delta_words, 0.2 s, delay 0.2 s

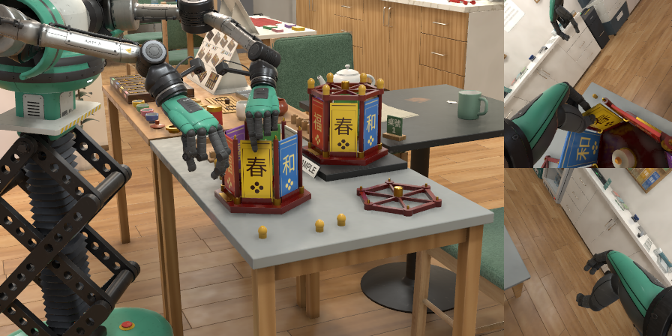R -100 412 1242, 1 100 -1, 77 -2 -64, 50, tips 15 14 124, 24 79 125, 6 80 125, -10 40 66, -22 39 59. L -6 473 1578, -1 100 -7, 10 7 99, 0, tips 15 -38 124, 16 -54 126, 6 -44 64, -10 -43 56, -22 -42 52. Base. Camera 1398, -1 32 95, 100 3 0

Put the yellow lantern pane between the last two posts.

R right 0 open 1t500499500i500500500m500501500r500500500l500500500 L down 5 away 1 ccw 1 open 1t500497498i501504498m500500500r500501500l500500500 B500500500
